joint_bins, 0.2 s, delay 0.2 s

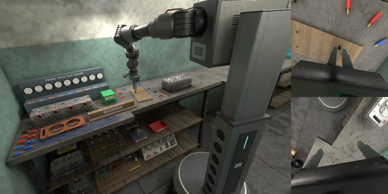R joints 123 35 -126 123 -62 14 -158, 450 -260 1102, 0 0 -100, 48 88 0, 110. L joints 85 42 -127 75 -51 6 51, 540 433 851, 0 0 -100, 97 25 0, 17. Torso joints 838. Base. Camera -598 597 1341, 87 -19 -45, -24 -97 -6

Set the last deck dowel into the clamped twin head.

128 128 128 128 128 128 128 255 121 129 140 124 122 124 122 38 129 128 128 128
